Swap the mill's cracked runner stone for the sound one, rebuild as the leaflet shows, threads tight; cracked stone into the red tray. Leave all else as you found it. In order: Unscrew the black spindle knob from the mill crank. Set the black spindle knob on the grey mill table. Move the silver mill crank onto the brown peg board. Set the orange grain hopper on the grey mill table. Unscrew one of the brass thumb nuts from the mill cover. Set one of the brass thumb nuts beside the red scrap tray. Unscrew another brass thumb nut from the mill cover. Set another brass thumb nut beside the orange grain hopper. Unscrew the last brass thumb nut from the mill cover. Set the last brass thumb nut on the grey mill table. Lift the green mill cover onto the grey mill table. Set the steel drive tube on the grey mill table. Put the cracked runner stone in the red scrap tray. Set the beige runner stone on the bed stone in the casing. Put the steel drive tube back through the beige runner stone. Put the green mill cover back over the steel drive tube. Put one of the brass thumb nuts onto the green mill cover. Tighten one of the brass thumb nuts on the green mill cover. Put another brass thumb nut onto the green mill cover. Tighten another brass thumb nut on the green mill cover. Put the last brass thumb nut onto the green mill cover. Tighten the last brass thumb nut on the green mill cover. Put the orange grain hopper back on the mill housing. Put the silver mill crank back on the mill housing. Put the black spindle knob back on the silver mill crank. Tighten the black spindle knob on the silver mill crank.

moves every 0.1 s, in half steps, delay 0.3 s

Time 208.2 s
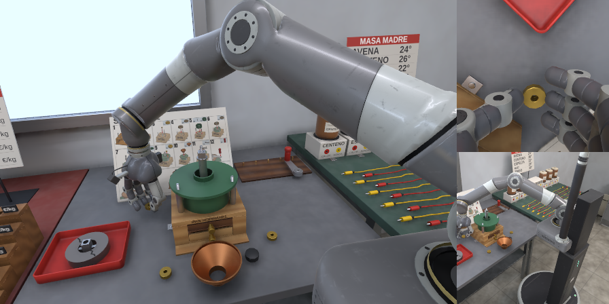C527 R439615404497600503422496562024t500477675i530522677m500524678r470522677e517503356

R518408506499480498500
R529424510500470500500
R540436514500458500500
R545452515499452498500
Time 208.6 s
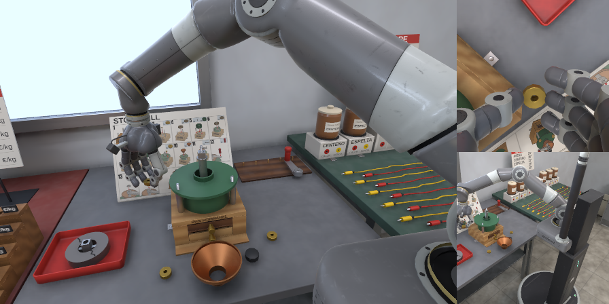C527 R442594405497600503414496551024t500477675i530522677m500524678r470522677e523492353

R547464516499450498500e545480515
R558470520500436500500
R573468526498422501500
R578468526498418501500
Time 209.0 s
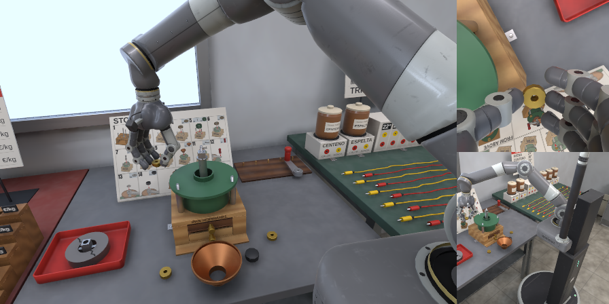C527 R452583408496600501402496519024t500477675i530522677m500524678r470522677e533485355

R576470526500418500500
R571476524500422500500
R567482522499428498500
R554500518499444498500
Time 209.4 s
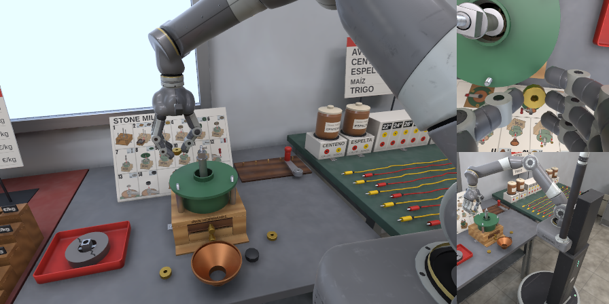C527 R466577413495600499406494466024t500477675i530522677m500524678r470522677e544480357

R530524512499466498500
R511538504499486498500
R501540502500496500500
R501530502
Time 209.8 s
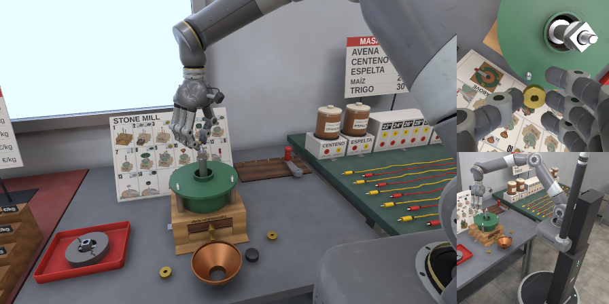C527 R479576418496600496434494425024t500477675i530522677m500524678r470522677e555479360

R502514499
hold
hold
hold
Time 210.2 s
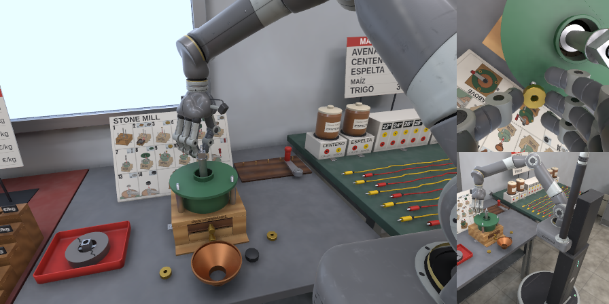C527 R480582418496600496436494424024t500477675i530522677m500524678r470522677e555481362

R501502502499500498500
R501504502
R498512501
R499516498
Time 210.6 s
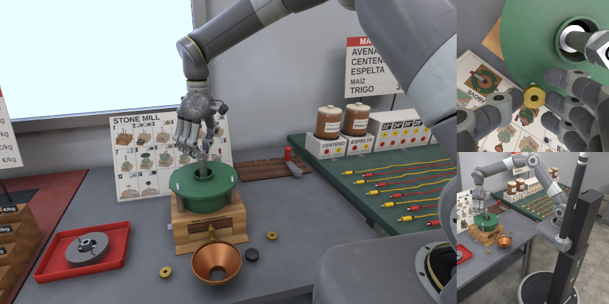C527 R480582418496600496435494424024t500477675i530522677m500524678r470522677e555481362

R500518500
R500516500500506500500
R502510499500542500500e478486479
R503502497500580500500e467472463
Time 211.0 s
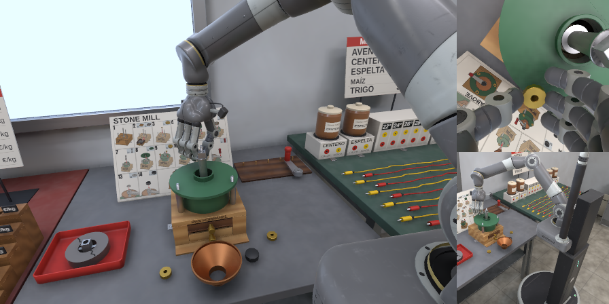C527 R480586418497600495435494424024t500477675i530522677m500524678r470522677e554482363

R502498499500596500500
R502500499500598500500
R502498499500598500500
R500498497500596500500
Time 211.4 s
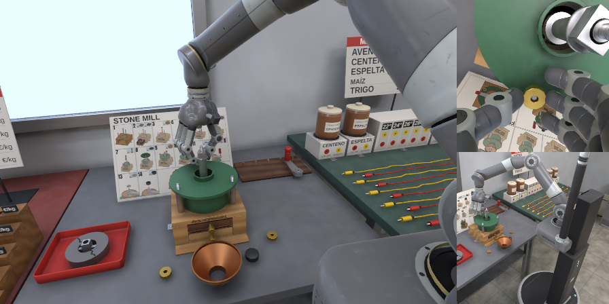C527 R480587418495600497410494456024t500477675i530522677m500524678r470522677e550479359

R502500499500598500500
R502500499501598502500
R500498497501584502500
R500498497500548500500
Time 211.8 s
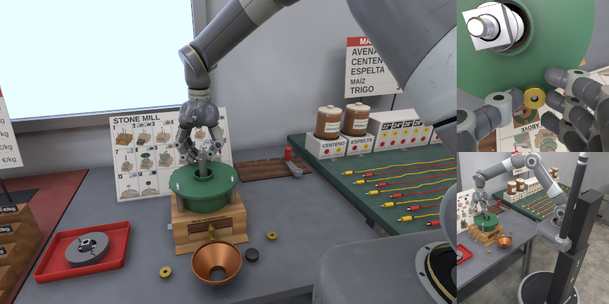C527 R480587417494600501408494538024t500477675i530522677m500524678r470522677e545475352

hold
hold
R500500500500500500500m500496499
Rt500501500m500498500
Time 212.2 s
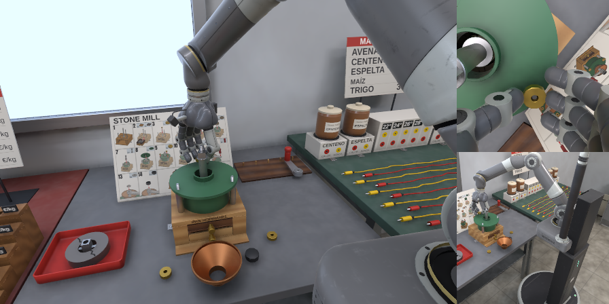C527 R480587417495600504430494571024t500477675i530522677m500525678r470522677e543474349

Rt500499500m500501500
Rt500498500i500502500m500502500r500502500
Rt500497500i500504500m500503500r500504500
Rt500496500i500505500m500504500r500505500
Rt500491500i500508500m500507499r500508500
Rt500491501i500507501m500505500r500507501
Rt500493500
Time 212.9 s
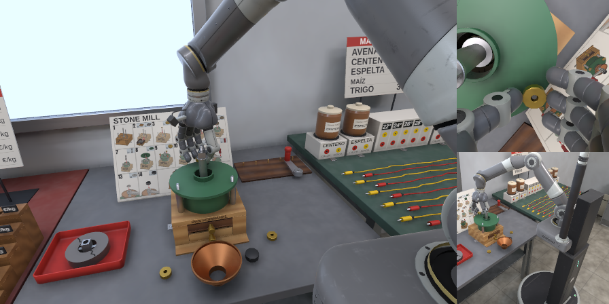C527 R480587417495600504430494571029t500475675i530524677m500527678r470524677e542474349

Ri500503501r500503501
R502500499500498500500t500498500
R500500500499474498500
R497500503499438496500i500501500
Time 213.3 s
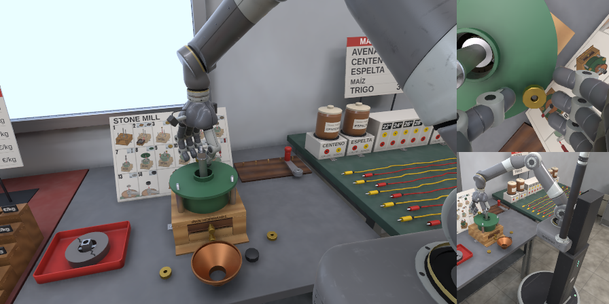C527 R480587417495600504430494571043t500467676i530531678m500533678r470531678e542474349

R494502502499418496500
R493502501499414496500
R486500499498416494500
R475500495501416494500
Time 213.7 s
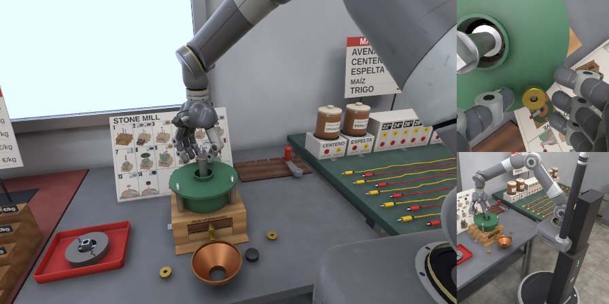C527 R479587417496600501408496538044t500466676i530532678m500533678r470532678e544476352

R477502485502440496500
R486500473502476499500
R483498470500496500500
R474500472t500506499
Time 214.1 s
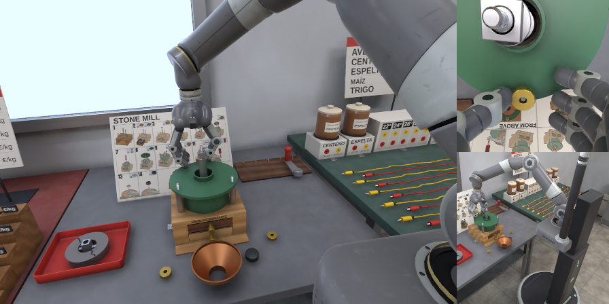C527 R476588416500600500402500482047t500462676i530532678m500533678r470532678e543479355

R468500480t500507499
R463500486t500509499
R455498493t500510498
R451500496t500509498
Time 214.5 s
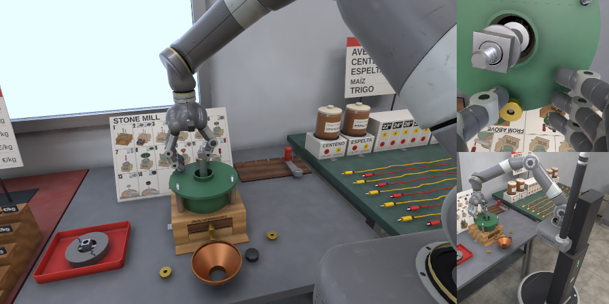C527 R472588410501600500402501480050t500460677i530532678m500533678r470532678e541478353

R459500526t500503499
R474500566t500498501
R507502569t500496501
R543502540
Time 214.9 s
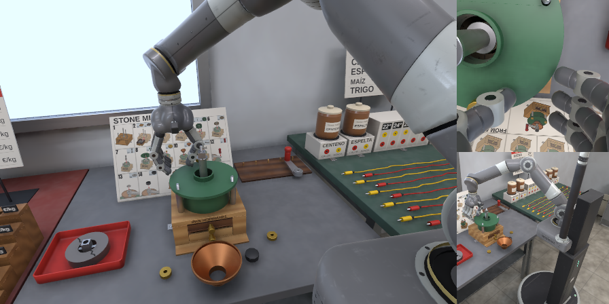C527 R462587411500600500402501479040t500469675i530532678m500533678r470532678e535483355

R551496512
R540496501
R531502493
R526500484t500497501
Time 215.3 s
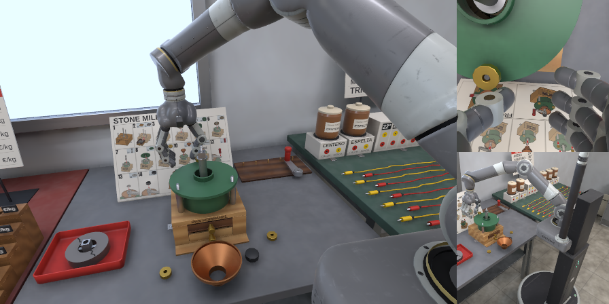C527 R468587421500600501402500479042t500467676i530533678m500533678r470532678e537486359

R524500475t500496501
R517500468
R507500461
R496500460t500502499
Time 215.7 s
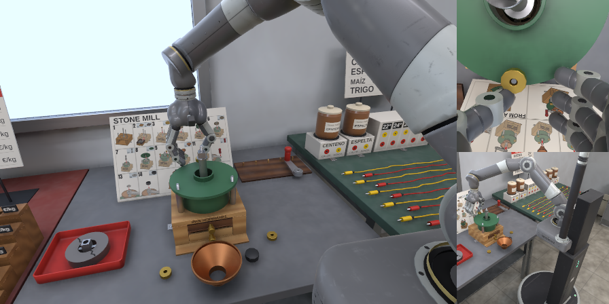C527 R474587420500600501402500479045t500464676i530532678m500533678r470532678e542482357

R485500463t500504499
R474500472t500506499
R468500480t500507499
R465500485t500509498
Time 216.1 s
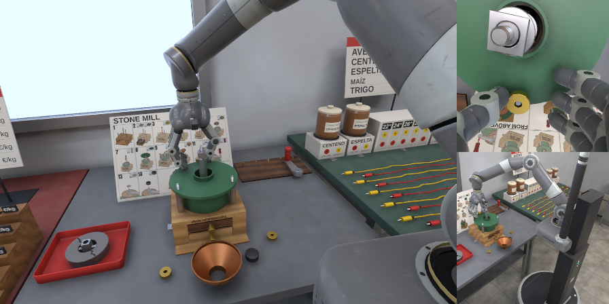C527 R475587413500600501402500480050t500459677i530533678m500533678r470532678e543478354

R458500493t500510498
R451500496t500509498
R456500525t500503500
R471500562t500498501
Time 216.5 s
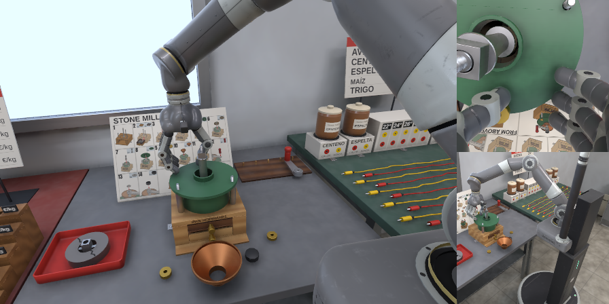C527 R467587409500600500402500480044t500465676i530533678m500533678r470532678e539479353

R506502567
R543502540
R553496514t500498500
R540496501
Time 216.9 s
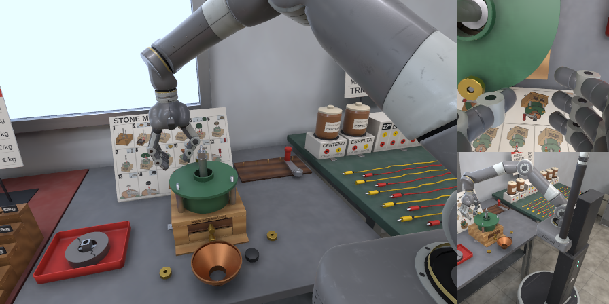C527 R462588419501600500402501480042t500467676i530533678m500533678r470532678e534488358

R529502494
R524502485
R524500475t500497501
R519500466t500497501
